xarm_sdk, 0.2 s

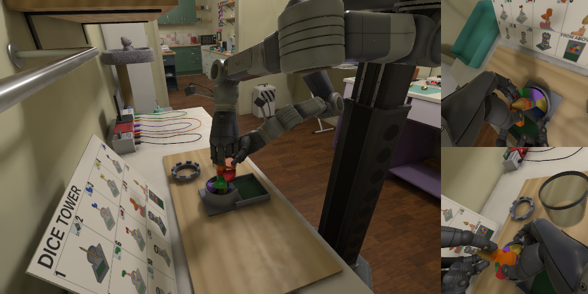R 422 -26 129, 78 47 -42, 33 -87 -36, 35, tips 16 12 125, 15 81 126, 6 43 74, -10 40 66, -21 39 59. L 453 1 167, -12 -23 -97, -44 -86 25, 22, tips 15 -27 125, 24 -64 125, 6 -64 126, -10 -40 66, -21 -39 60. Base. Camera 628 560 502, -27 -85 -46, -95 32 -4
right.set_servo_cartesian([421.5, -26.3, 129.1, -139.6, -56.6, -14.5])
right.set_gripper_position(313)
right.move_thumb(16.4, 11.9, 124.9)
right.move_index(14.7, 81.2, 125.8)
right.move_middle(6.4, 43.4, 74.1)
right.move_ring(-9.7, 40.1, 65.7)
right.move_little(-21.4, 38.8, 59.4)
left.set_servo_cartesian([452.7, 0.8, 167.2, 165.3, -0.1, -27.3])
left.set_gripper_position(194)
left.move_thumb(14.9, -27.2, 124.8)
left.move_index(23.9, -64.4, 125.2)
left.move_middle(6.1, -63.9, 125.6)
left.move_ring(-10.3, -40.3, 66.1)
left.move_little(-21.4, -39.1, 59.6)
base.move(0.0, 0.0, 0.0)

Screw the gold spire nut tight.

right.set_servo_cartesian([422.3, -27.0, 120.8, -141.9, -56.3, -12.8])
right.set_gripper_position(175)
right.move_thumb(3.3, 23.7, 122.7)
right.move_middle(6.4, 43.4, 74.2)
right.move_ring(-9.7, 40.1, 65.6)
right.move_little(-21.2, 38.9, 58.5)
left.set_servo_cartesian([453.8, 1.1, 166.6, 165.2, 0.0, -27.3])
left.set_gripper_position(55)
left.move_thumb(15.9, -34.7, 122.8)
left.move_index(23.0, -61.9, 124.2)
left.move_middle(6.2, -60.3, 123.8)
left.move_ring(-10.4, -40.3, 66.0)
left.move_little(-20.5, -38.2, 59.1)
base.move(0.1, 0.0, 0.0)
